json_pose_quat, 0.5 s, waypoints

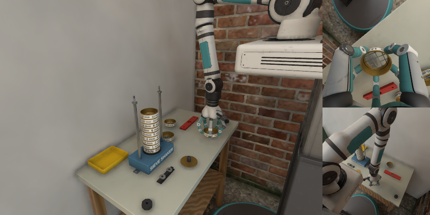R 327 -70 58, 0 0 -100, 100 0 0, 73, tips 0 -44 146, 42 -13 146, 26 36 146, -26 36 146, -42 -14 146. Base. Camera 20 763 543, 56 -74 -37, -81 -59 -4
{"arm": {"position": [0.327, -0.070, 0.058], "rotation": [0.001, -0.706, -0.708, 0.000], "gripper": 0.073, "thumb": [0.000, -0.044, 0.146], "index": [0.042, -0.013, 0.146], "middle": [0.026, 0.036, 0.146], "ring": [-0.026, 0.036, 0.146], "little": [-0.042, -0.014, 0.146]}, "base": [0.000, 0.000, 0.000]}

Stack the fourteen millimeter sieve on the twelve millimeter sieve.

{"arm": {"position": [0.355, 0.061, 0.180], "rotation": [0.000, -0.661, -0.750, 0.001], "gripper": 0.058, "thumb": [0.000, -0.036, 0.145], "index": [0.031, -0.010, 0.144], "middle": [0.020, 0.027, 0.143], "ring": [-0.020, 0.027, 0.143], "little": [-0.032, -0.010, 0.143]}}
